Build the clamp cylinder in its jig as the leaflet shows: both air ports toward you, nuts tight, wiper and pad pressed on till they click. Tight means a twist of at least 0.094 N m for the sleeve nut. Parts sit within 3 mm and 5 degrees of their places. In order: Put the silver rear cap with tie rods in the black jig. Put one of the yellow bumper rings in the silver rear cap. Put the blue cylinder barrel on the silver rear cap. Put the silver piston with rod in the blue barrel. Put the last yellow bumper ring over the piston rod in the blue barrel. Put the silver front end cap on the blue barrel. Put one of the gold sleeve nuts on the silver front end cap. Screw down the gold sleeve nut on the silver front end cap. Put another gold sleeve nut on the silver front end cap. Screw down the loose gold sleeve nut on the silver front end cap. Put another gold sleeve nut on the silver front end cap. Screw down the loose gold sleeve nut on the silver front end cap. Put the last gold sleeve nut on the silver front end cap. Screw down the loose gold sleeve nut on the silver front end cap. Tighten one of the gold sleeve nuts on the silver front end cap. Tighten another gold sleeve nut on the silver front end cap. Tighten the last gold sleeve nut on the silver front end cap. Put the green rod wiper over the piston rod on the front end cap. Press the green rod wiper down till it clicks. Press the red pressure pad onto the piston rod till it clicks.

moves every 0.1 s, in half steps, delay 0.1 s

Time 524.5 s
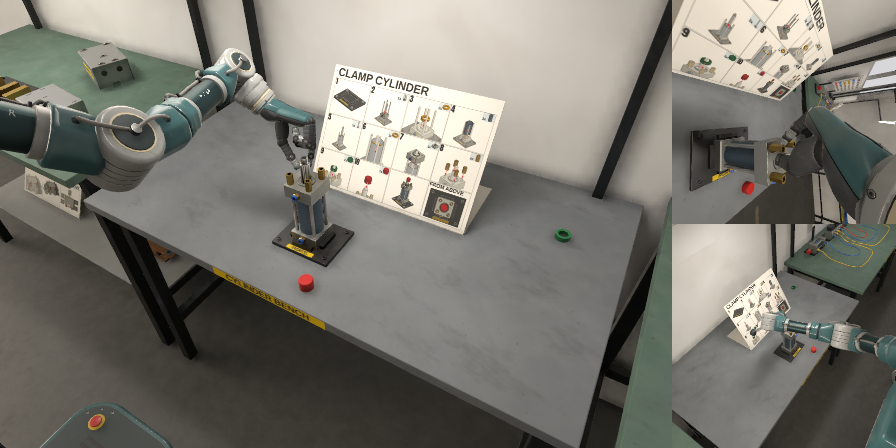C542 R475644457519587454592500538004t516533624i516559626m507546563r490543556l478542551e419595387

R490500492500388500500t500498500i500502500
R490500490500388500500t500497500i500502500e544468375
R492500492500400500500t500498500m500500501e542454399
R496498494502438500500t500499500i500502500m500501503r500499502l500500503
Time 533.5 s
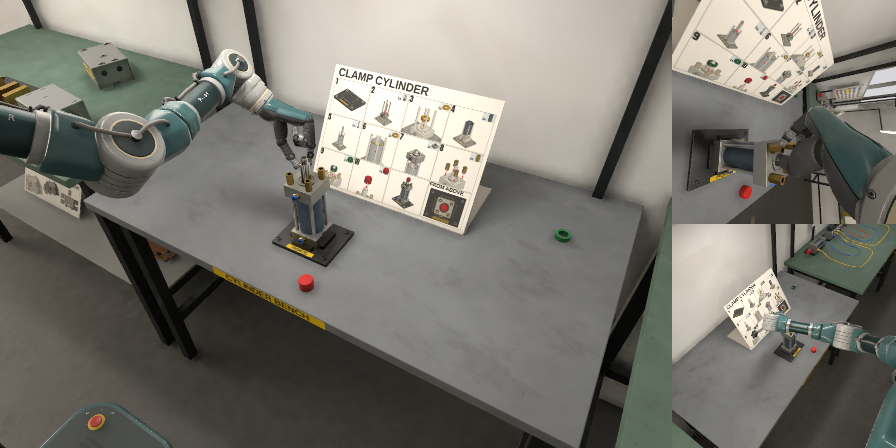C542 R475644458519587455592500538004t515533624i516560626m507545563r490543556l478542551e417594393

R490500492500388500500t500498500i500502500
R492500490500388500500t500497500i500503500
R494500490500400500500e540454397
R496498494502438500500t500499500m500500502r500498502l500499501
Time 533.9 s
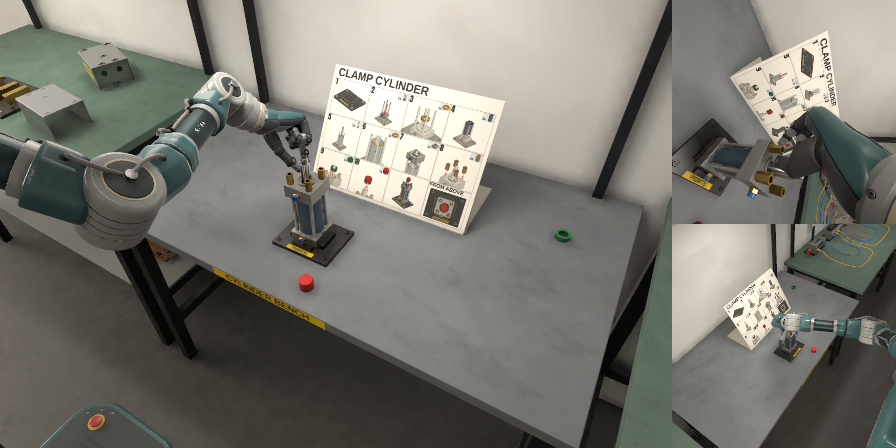C542 R475644457548586483534500594009t515530624i516563626m507545563r490543556l478542551e427591362

R498498498502474500500m500497505r500498506l501498505
Rm500499504l500499504
Ri499500499m500498505l500499502
Rm500498504r500500502l501498503
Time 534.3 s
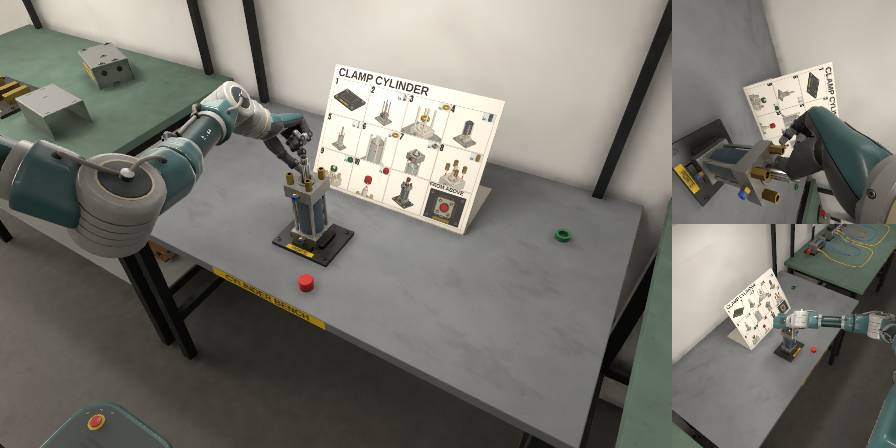C542 R475644458550586489523499597008t515530624i516564626m507543568r490540562l478540555e428589359

Rm500499504r500500502l501499503
Rr500500502l501499502
R498500496m500501502r500500502l500500502
Rr500500502
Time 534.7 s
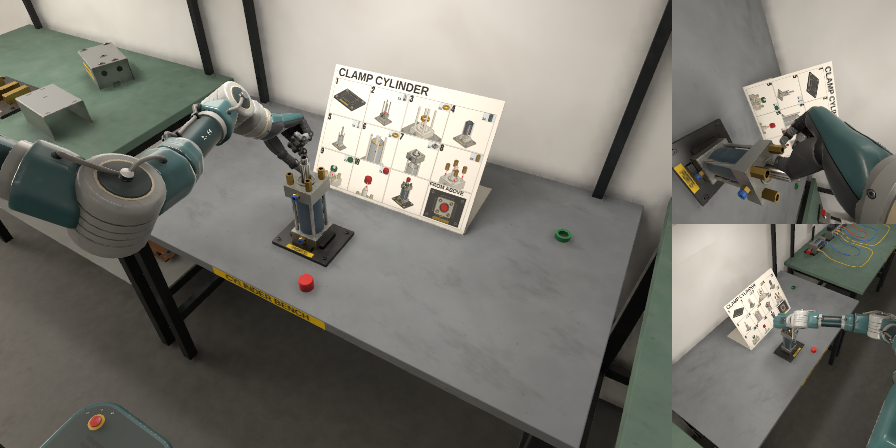C542 R475644457549586489523499597008t515530624i515564625m507542572r490540564l479538558e428589359

R498500498m500501502r500500502
Rl500501501
Rm499501501
hold
Rt500505500i501496500
R498498500500504500500
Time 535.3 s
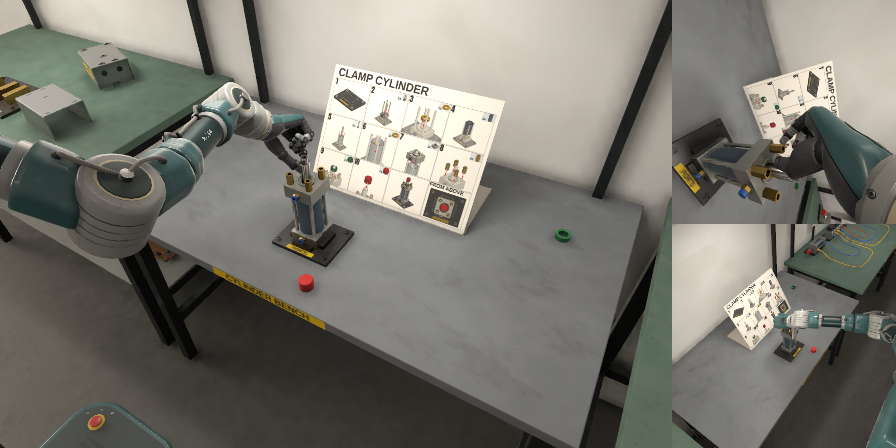C542 R475644457549586489523499597008t515530624i515564625m506543574r490540566l478539560e428589359

R498498500500508500500i500496500
R496498500500514500500t500504500i500496500
R496498502500526500500t500499500i500496500
R498498504500548500500t500503499i500497499
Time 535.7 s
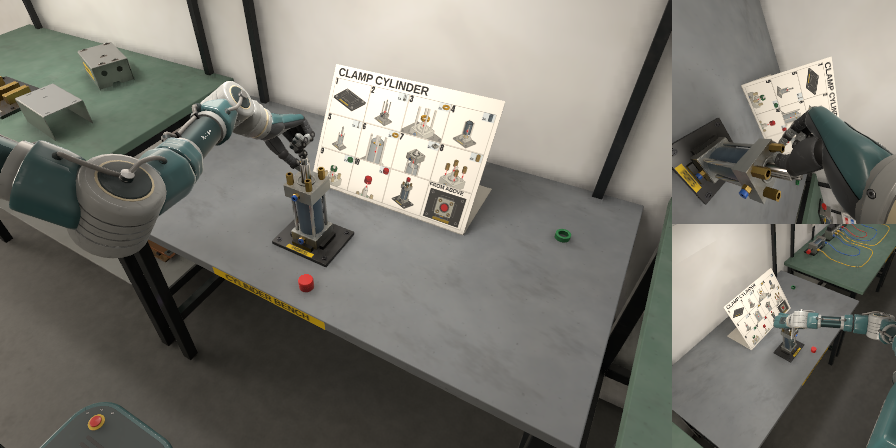C542 R475644457548586486528499596002t515534625i516560625m506543574r490540566l478539560e428590360

R500498504500566500500t501508497i501494497m500500498r500500498l501500498
R500498504500580500500t501512496i502490496m500500497r500500497
R502498504500586500500r500500497l501500497
R502496504500590500500m500500497r500500497
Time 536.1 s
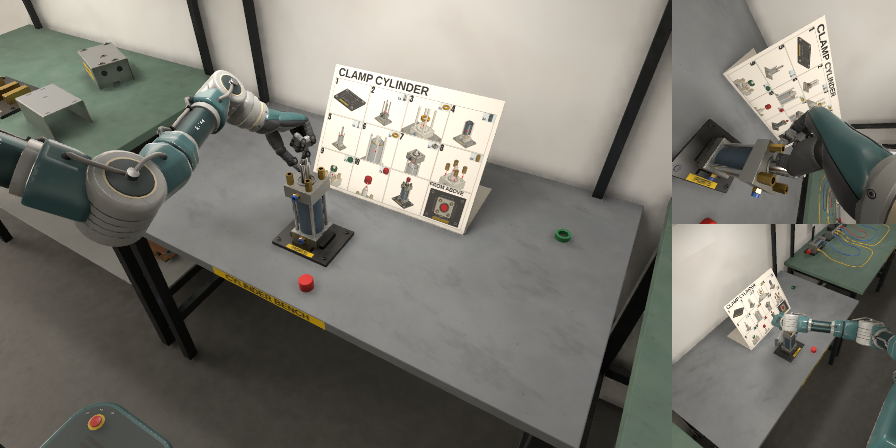C542 R475644457535587466570500571001t515535624i516559625m506544572r490540564l479539558e421596377

R504496502498588500500m500500497r500500497l501500497
R504496502498582500500m500500497r500500497
R502496500498564498500
R498496500498536498500i501492497m500500497r500501497l500500498
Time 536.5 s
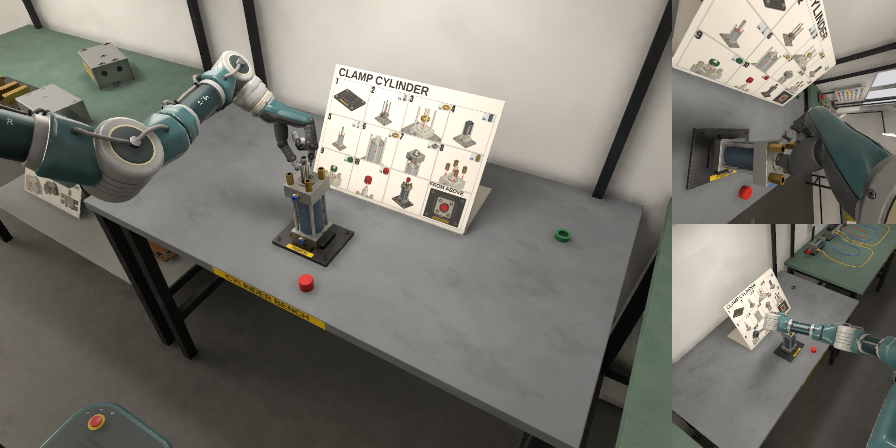C542 R475645457509587452598501521001t515535624i516558625m506544568r490540561l480539555e414593399

R498496498
Rm500500497r500501497l500501498
hold
Rt502511497m500501497r499501498l500501499
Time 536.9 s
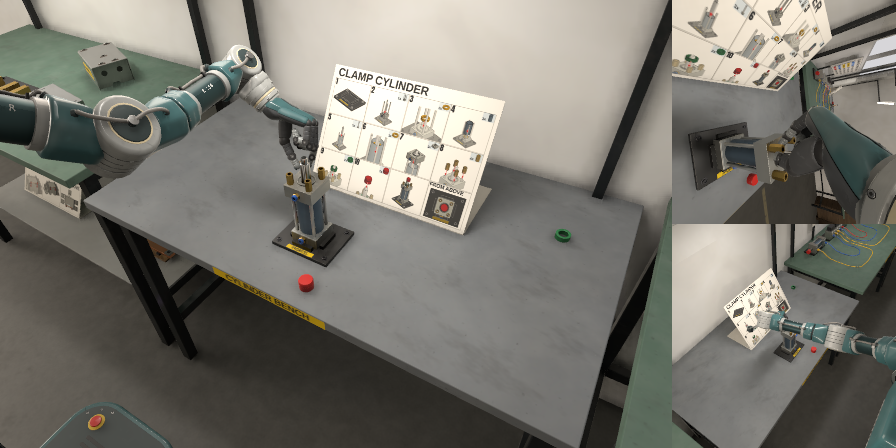C542 R475645457505587451599501511001t515535624i516558625m506544566r490541558l479540553e413592402

hold
R496496500
R496494500r500502499l500501499
hold
hold
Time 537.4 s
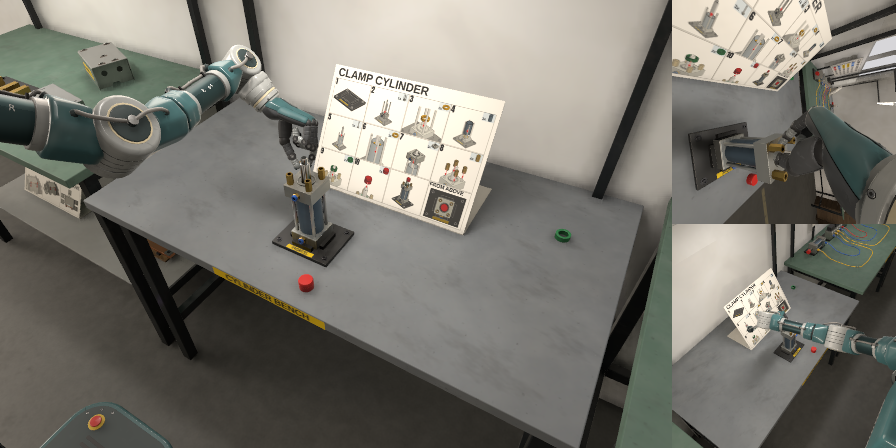C542 R475645457505587451599501511002t515535624i516559625m506545563r490542556l478541551e413592402

R496496500502486500500t501509497i500493498
R494496500502468500500t500503499i500497499e519514456
R492496498500442498500t500499500i500501500r500499500
R492498498500420498500t500499500
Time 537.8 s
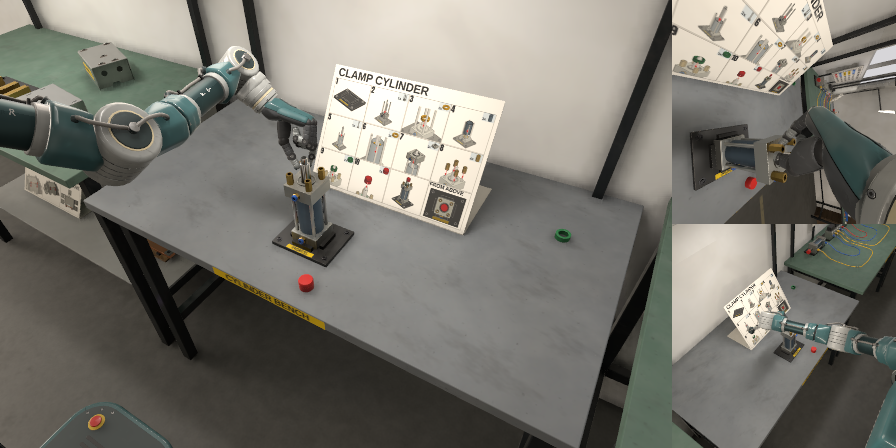C542 R475644457512587452597501525003t516534624i516559625m506545563r490543556l478542551e417594393

R490500494500400500500t500499500i500502500
R490500492500388500500t500498500i500502500e544488363
R490500490500388500500i500502500e546466371
R492500492500400500500
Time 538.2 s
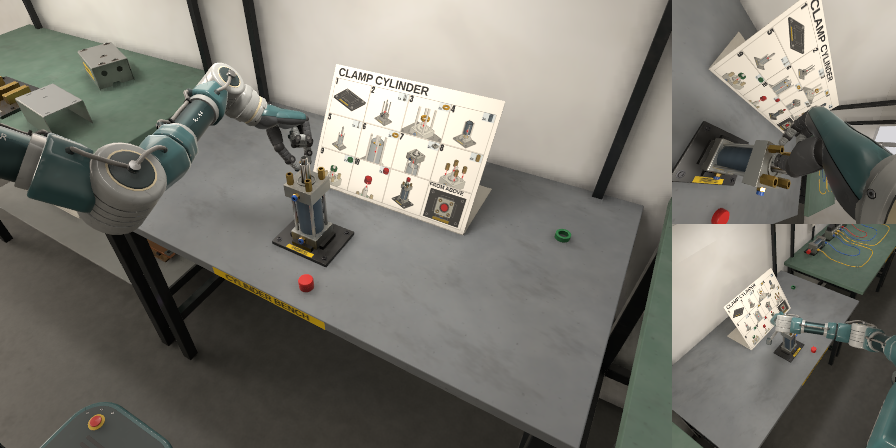C542 R475644457538586467565500576006t516532625i516561625m506545563r490542556l478542551e422596373

R494498496502436500500t500499500m500500502r500500503l500500502
Rt499499500m500499507r500499504l500499503
Ri499501501m500499505r500498507l501498506
R498500500m500498505l500499503
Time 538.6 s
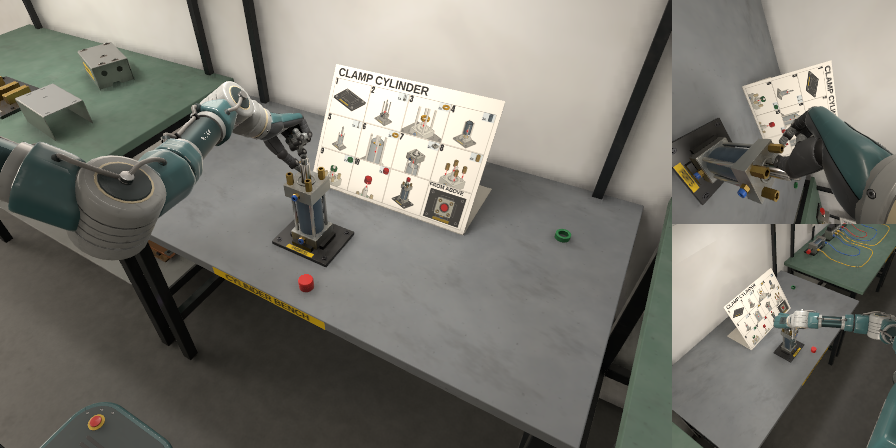C542 R475644457550586489523499597008t515530625i516563625m506544567r490542559l478541553e428589359

Rm500498504r500500504
Rr500500502l500500502
Rm500500502r500500502
R498500498m500501502r500500502
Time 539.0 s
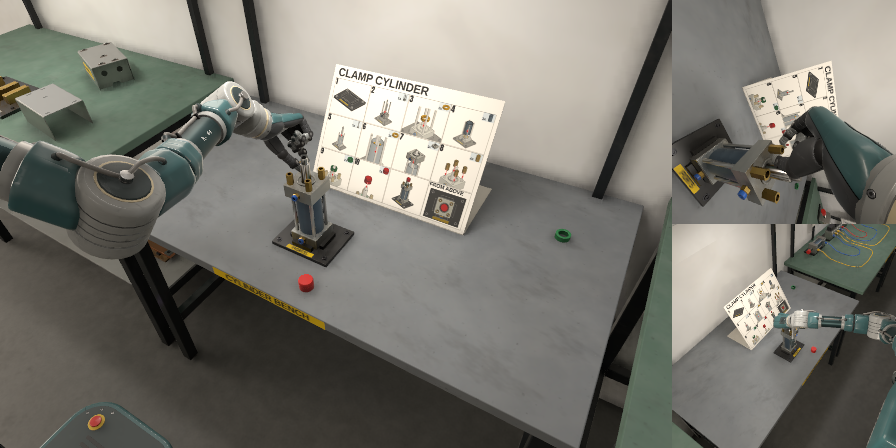C542 R475644457549586489524499597007t515530625i515564626m506542571r490541564l478540557e428589359

Rl500500501
R496500498r500500501
Rm500501501l501500501
Rm500501501
hold
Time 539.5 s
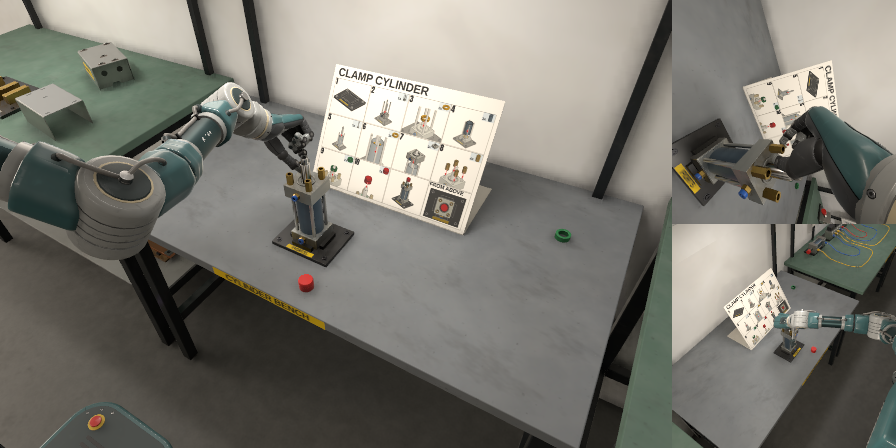C542 R475644457549586489524499597008t515530625i515563626m506543574r490540566l479540559e428589359

Rt500506500i501493500l500499501
R498498500500502500500
R498498500500508500500t500506500i501493500
R498498500500514500500t500502499i500496499
R498500500500530500500t500506498i501492497m500500499r500500499l500500499
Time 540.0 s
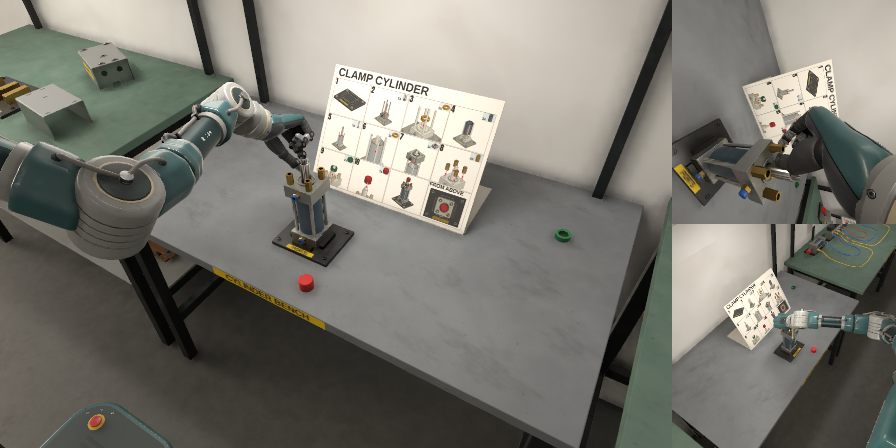C542 R475644457549586487527499596002t515534625i516559627m506543574r490540566l479539560e427590360

R500500502500550500500t501510496i502488495m500500497r500500497l501500497
R500498504500568500500t501512496i502486495
R500498504500580500500m500500497r500500497l501501497
R502498504498588500500m500500497r500500497l501500497
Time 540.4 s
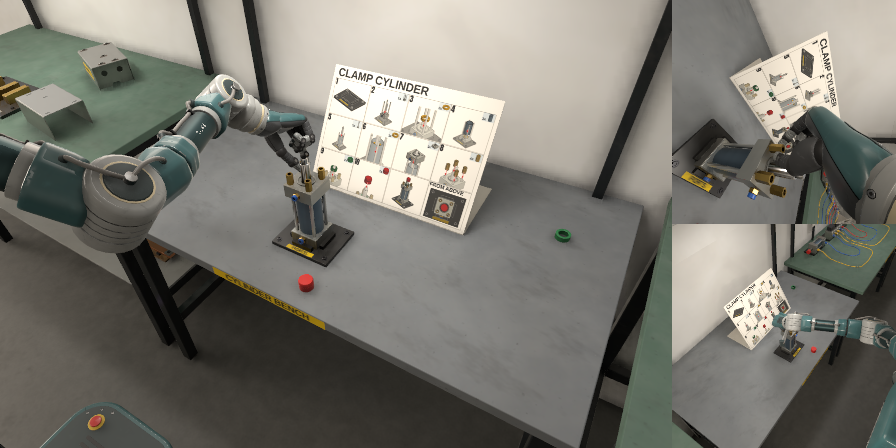C542 R475644457540587471560499580001t515535624i516558626m506544571r490540564l479539557e422596373

R504498504498590500500m500500497r500500497l500500498e468496619
R504496502498586500500i502488496m500500497r500500497l500500498
R504496500500582500500
R502496500500562500500m500500497r500501497l500501498
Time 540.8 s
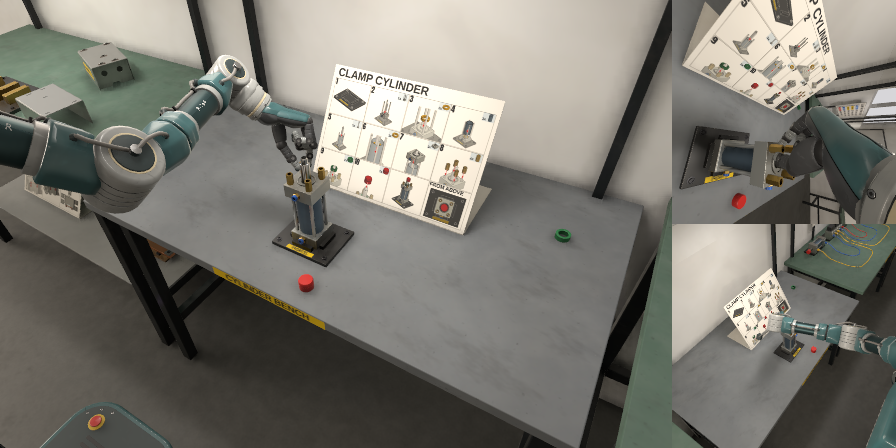C542 R475645457518587455592500539001t515534624i516557626m506544568r490540560l479539554e417595390

R498496498498532498500
Rt502512496m500500497l500501498
Rr499501498
hold
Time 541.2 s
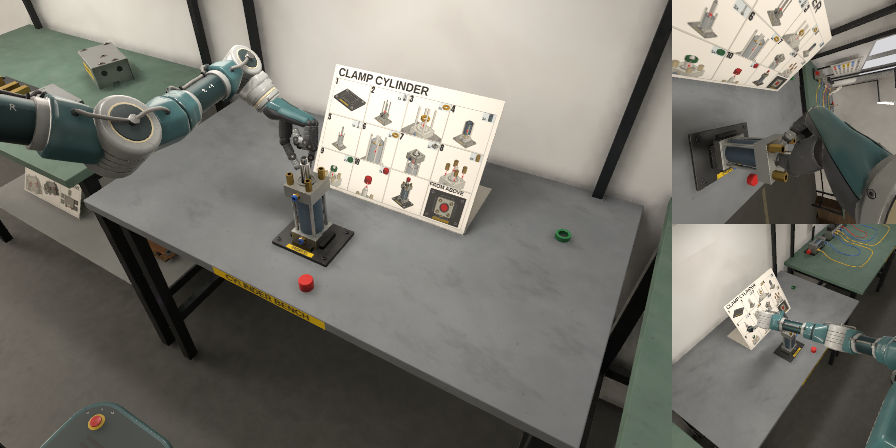C542 R475645457505587451599501511001t515534624i516557626m507544564r490541557l479541552e414591401

Rm500501498r500501499l500501499
hold
R496496500
hold
R494496500
hold
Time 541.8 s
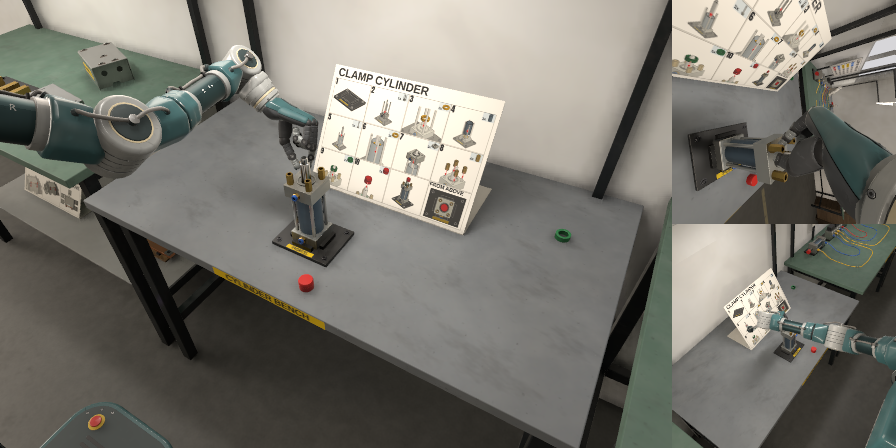C542 R475645457505587451599501511002t515534624i516557626m507545562r490542556l478542551e414591401

hold
R494496500502486500500t501509497i502491497r500501500
R494496500502468500500t500503499i500497499
R492496498500442500500t500499500i500501500r500499500
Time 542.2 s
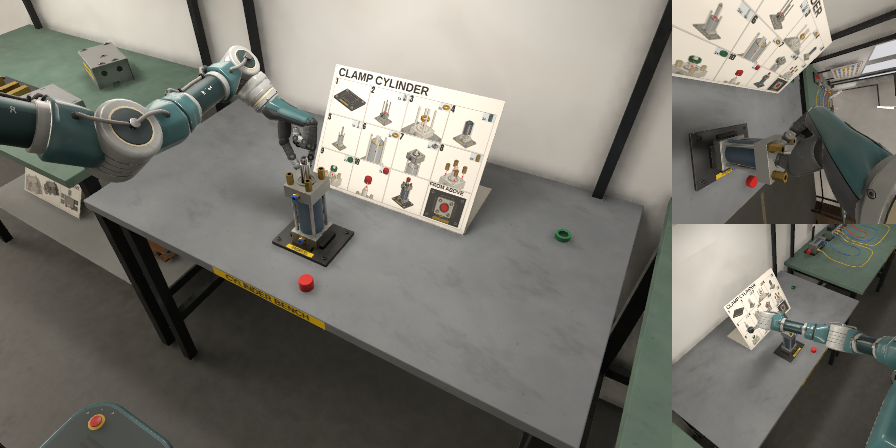C542 R475645457508587452598500517002t515534624i516558626m507545562r490543556l478542551e414592400

R490498498500420500500t500499500r500499500
R490500494500398500500t500498500i500502500e540508369
R490500492500388500500t500498500i500502500e546488361
R490500490500388500500t499496500i499503500e546468373
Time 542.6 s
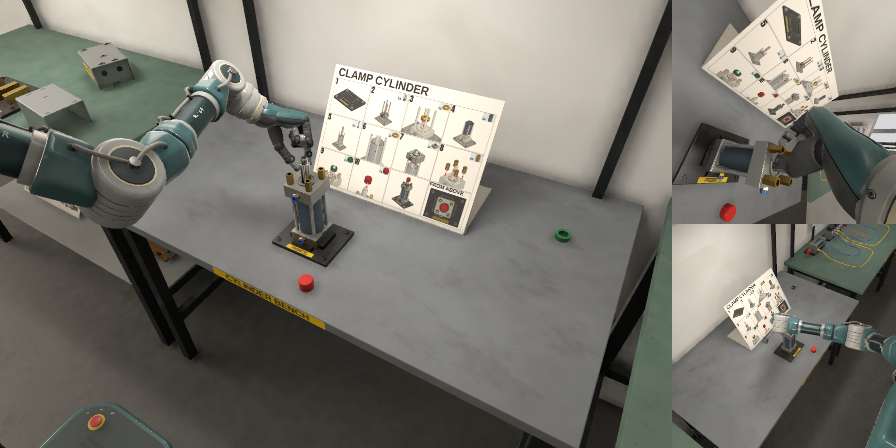C542 R475644457538587468565500576006t516531624i516561626m507545562r490542556l478542551e422596373

R492500492500400500500t499498500
R496498496502436500500i500503500m500500502r500500501l500499501
Ri500502499m500497504r500498503
Ri500501499m500499506r500499506l501498505
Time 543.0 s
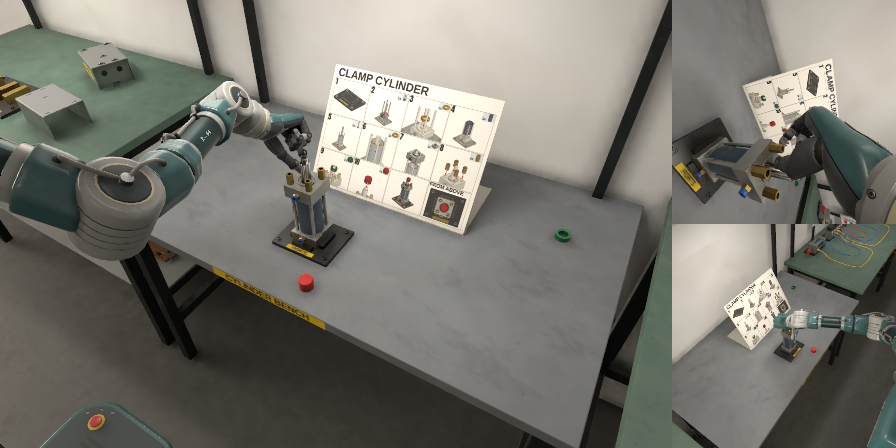C542 R475644457549586489523499597009t515529624i515564626m507544564r491541558l478541551e428590359

R498498498
Rm500500503r500499503
Ri500499500m500500502r500500502l500500502
Rm500500502r500500502
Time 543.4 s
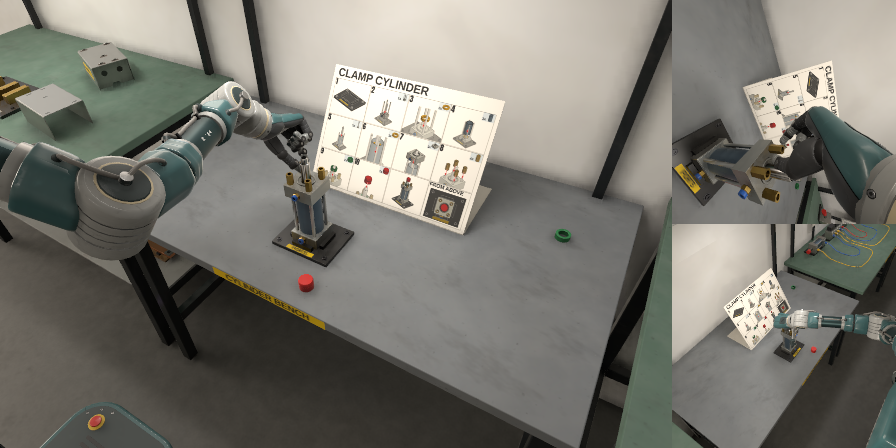C542 R475644457549586489523499597009t515529624i515565625m507543569r491540563l479539556e428590359

Rm500500502l500500502
R498500500m499500502r499500502
Rm499500502l500500502
R496500500m500500502r500500501
Rm500500502
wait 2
R498498500500502500500t500505500i500496500m500501501r500500501
R498498500500504500500
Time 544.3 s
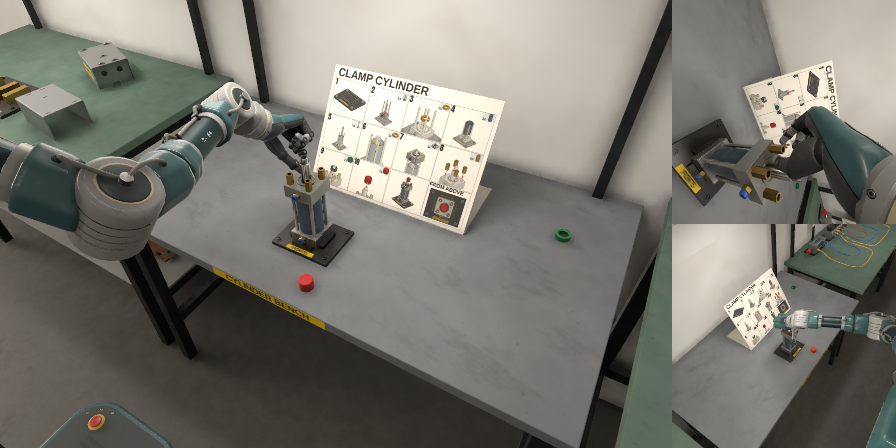C542 R475644457549586489524499597009t515530624i515564625m506543573r490540565l478539559e428590359

R498498500500510500500t500505500i500495500
R498498500500520498500t500499500i500495500
R498498502500540500500t500499500i501495500
R500500504500560500500t500504499i500497499
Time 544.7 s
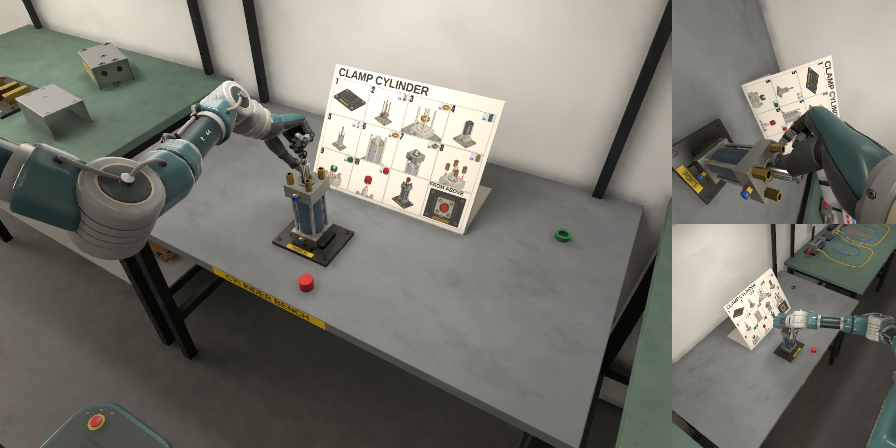C542 R475644457548587485531499595003t515533625i516559626m506544574r490540566l478539559e427591361

R500498504500572500500t501509498i501493497m500500498r500500498l501500499
R500498504500570498500t501513497i502489496m500500497r500500497l501500497
R498498502500546498500t502512496m500500497
R498496500498520500500i502489496m500500497r500500497l501500497
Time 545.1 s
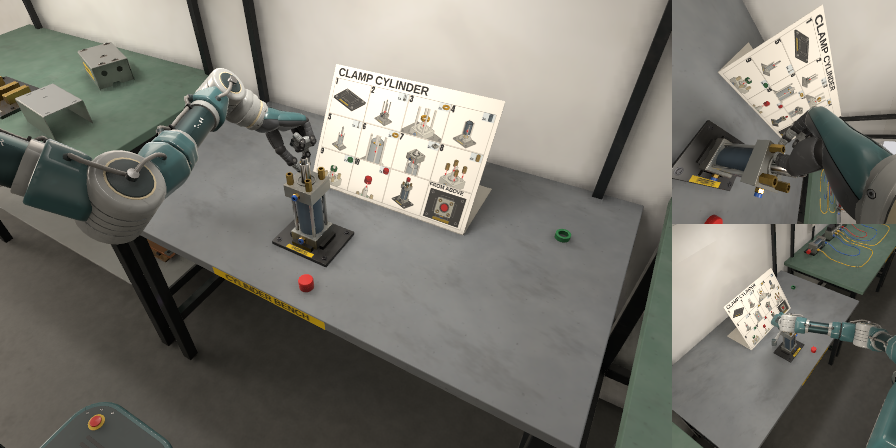C542 R475645457536587467568499573001t514535624i516558625m506544572r490540565l479539558e421597374

Rt502512496m500500497r500500497
Rm500500497r500500497l500500498
R496498500500500498500t501511497m500500497r500500497l500500498
hold
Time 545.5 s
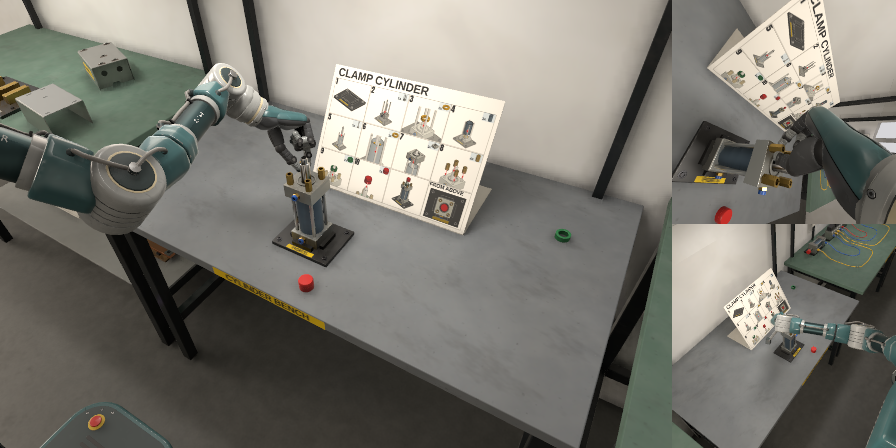C542 R475645457533587463575500566001t515535624i516558625m506544569r491540561l479539555e420597378

Rm500500497r500501497l500501498
R496498500500492500500t501506498i501494498m500500499r500500499l500500499
R496498500500480500500t500500499i500499500m500500501r500500501l500500501
R496498498500472500500t500499500i500501500m500500502
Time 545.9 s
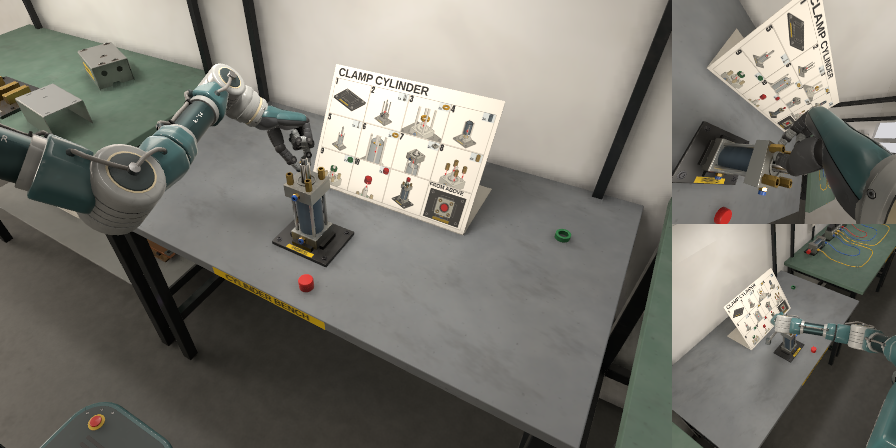C542 R475645457535587464572500569002t515534624i516558625m506544566r491540558l479540552e421597376

R496498498500470500500t500499500i500502500
R498498498500476500500t500499500i500502500e514488474
Rt500498500i499503500
Rt500497500
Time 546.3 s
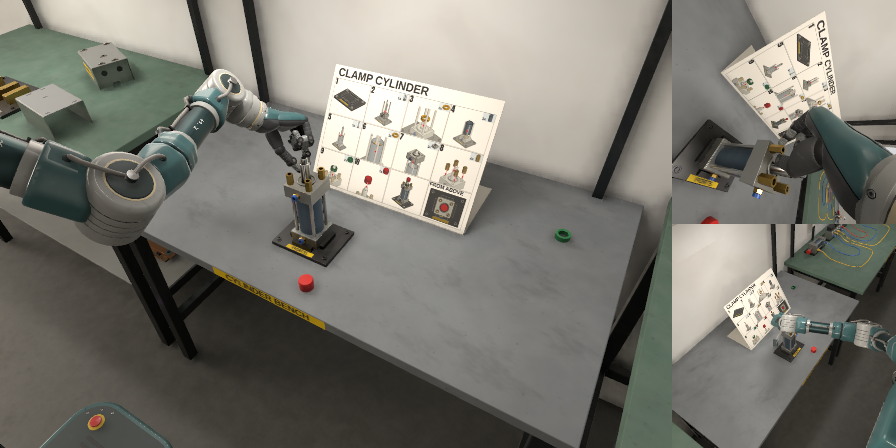C542 R475644457541586471559500581005t515532624i516560625m507544568r491540560l479540554e423595371

Ri500502500
Rt500499500m500500502r500500502l500500501
Rt500504500i500497500m500499507r499500506l500499506
Rt500505500i500495500
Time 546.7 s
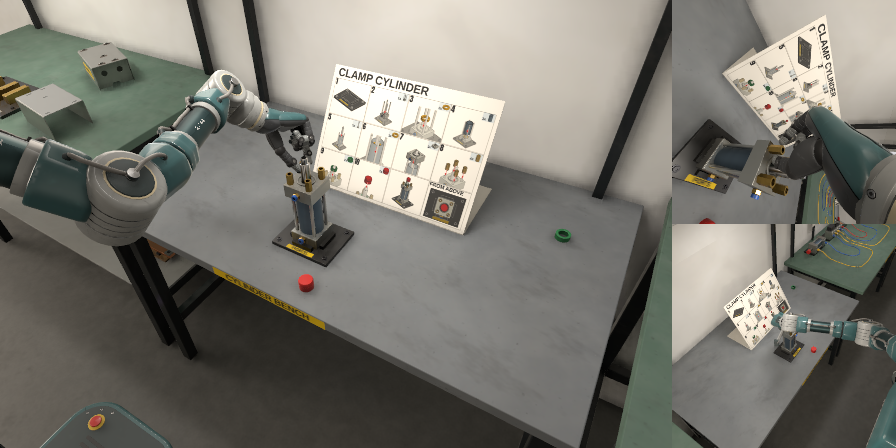C542 R475644457541587471559500581009t515530624i516563625m507544568r491540560l479540554e423595371

Rt500505500i500495500
Rt501500500i500495500
Rt500502500i500497500
Rt501514495i502487495m500500498r500500499l500501499
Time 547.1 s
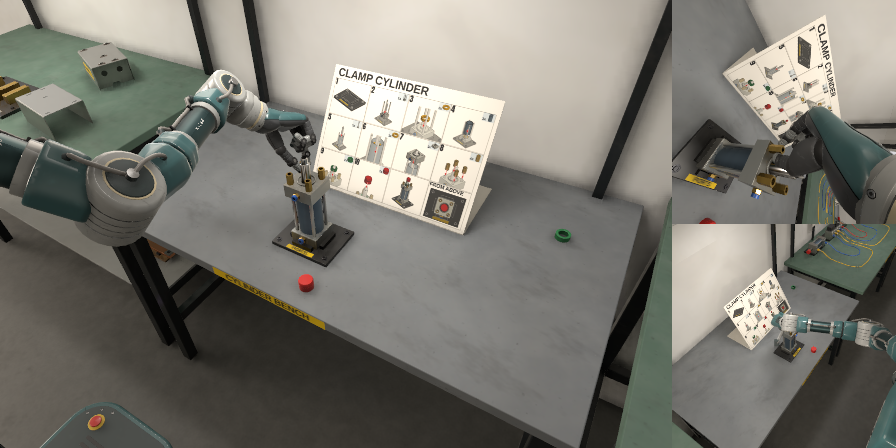C542 R475644457541587471559500581003t515532625i516558626m507543575r490540566l479539560e423595371

Rt503528489i505476488m500500497r500500497l501500497
Rt505536483i507469482m500500497l501501497
Rt504534483m500500497r500500497
Rt504535483m500500497r500500497l501500498
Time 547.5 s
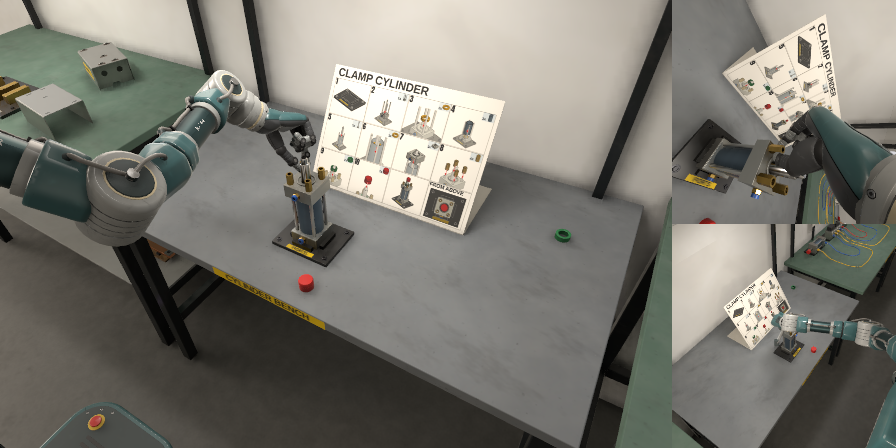C542 R476644457541587471559500581000t515534624i516556625m507544572r490540563l479539557e423595371

Rm500500497l500500498
R496498500i507469483m500500497r500500497l500500498
hold
Rm500500497r500501497l500501498
R496498500500504500500
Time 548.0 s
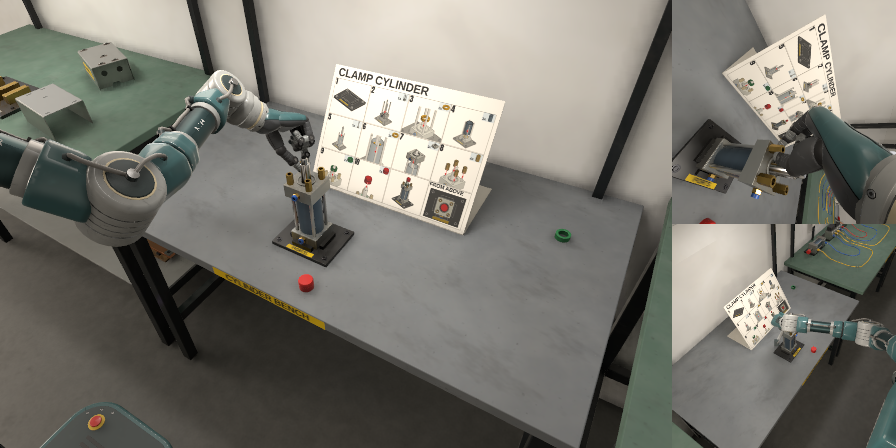C542 R475644457541587471559500581000t515535624i516556625m507544567r490540559l479540554e423595370

R498498502500526500500m500500497r500501498l500501498
R500498502500548500500
R502498504500564500500
R500498502500564500500m500501498r500501499l500501499
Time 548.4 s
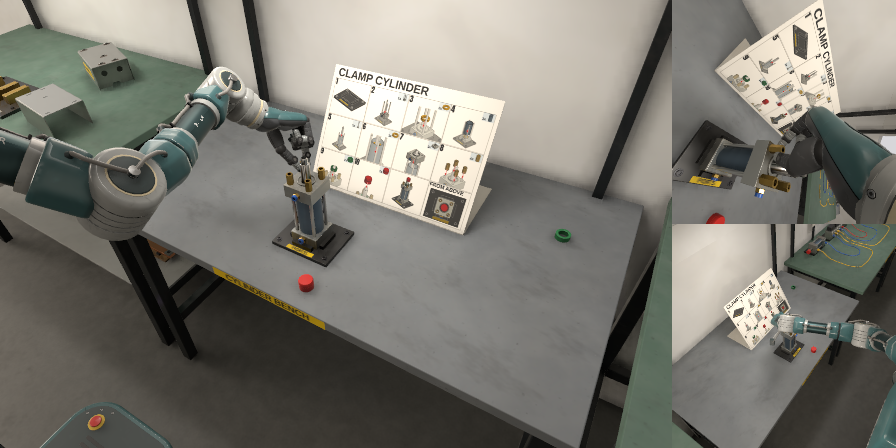C542 R475645457533587463575500567000t514535624i516556625m507544564r490541557l478541552e420597380

R500496502500544500500
R498496500
hold
hold
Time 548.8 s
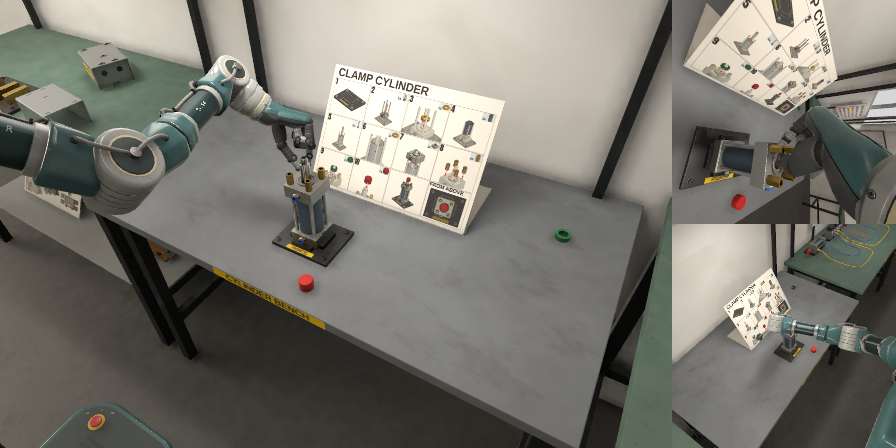C542 R475645457522587456589500546001t513535624i516556625m507545563r490542556l478542551e417597387

hold
hold
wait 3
Rt507534484r500501499
hold
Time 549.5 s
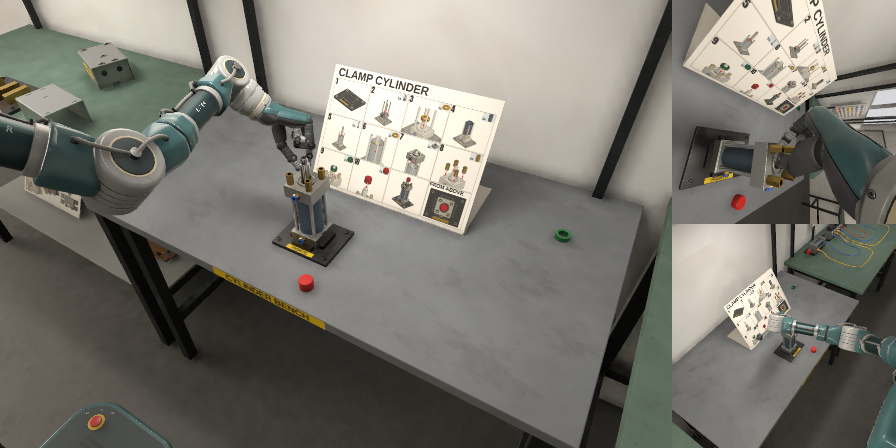C542 R475645457523587456589500546001t514535624i516556625m507545562r490542556l478542551e417597387

R498498500498520500500
R502498500500552500500
R502498502500560500500
R500498502500536500500
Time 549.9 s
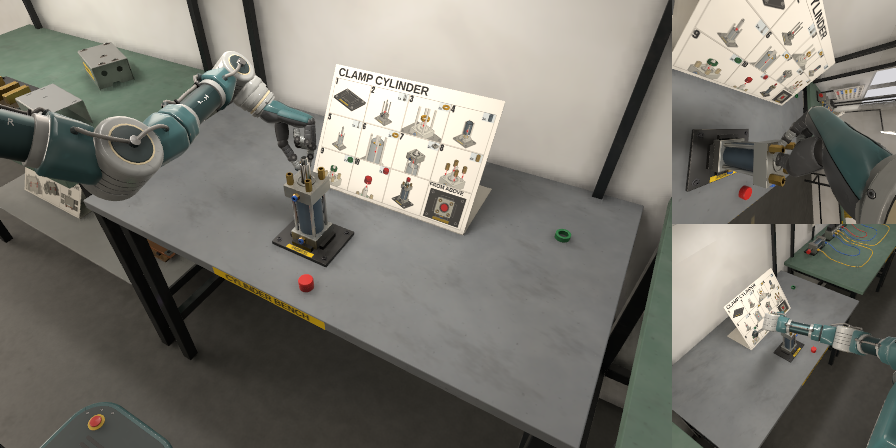C542 R476645457510587452598501521001t514534624i516556625m507545562r490543555l478542551e414594398

hold
R496496498
hold
hold
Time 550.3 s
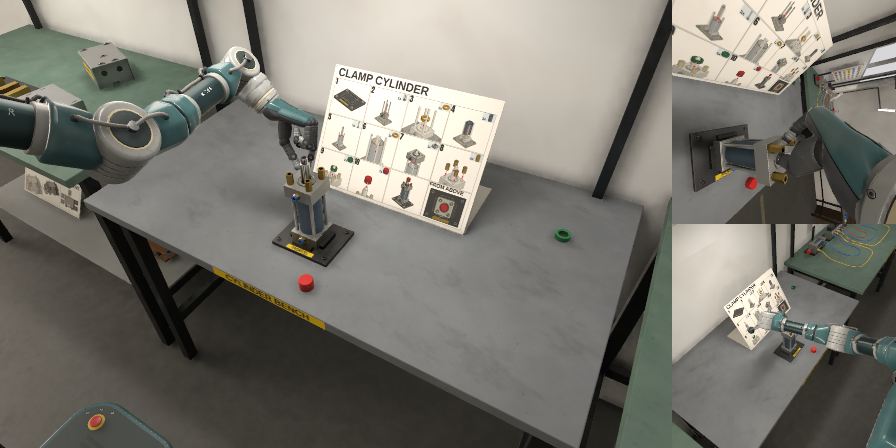C542 R476645457507587451599501516001t514534624i516556625m507545562r490543555l478542551e414593400

hold
hold
R498498500500520500500
R500498500500540500500
R500496500498540500500t507535483
